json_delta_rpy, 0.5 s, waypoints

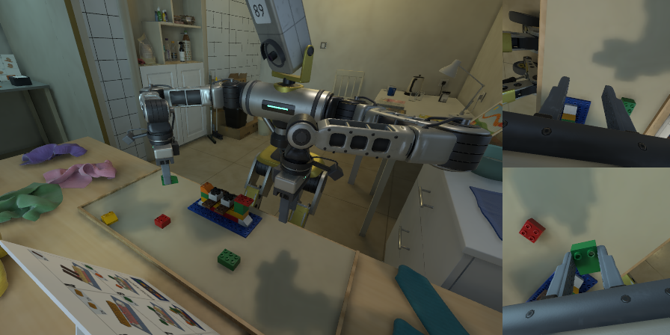R 409 -220 107, 0 0 -100, -58 -82 0, 30. L 370 170 129, 0 0 -100, 100 0 0, 46. Base. Camera 802 302 493, -76 -43 -49, -51 86 5

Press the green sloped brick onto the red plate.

{"right": {"position": {"x": -32.7, "y": 132.0, "z": 30.0}, "rotation": {"roll": 0.1, "pitch": 0.1, "yaw": -29.9}, "grip": 0.00}, "left": {"position": {"x": 9.9, "y": 92.3, "z": -8.0}, "rotation": {"roll": 0.1, "pitch": -0.3, "yaw": 0.1}}}
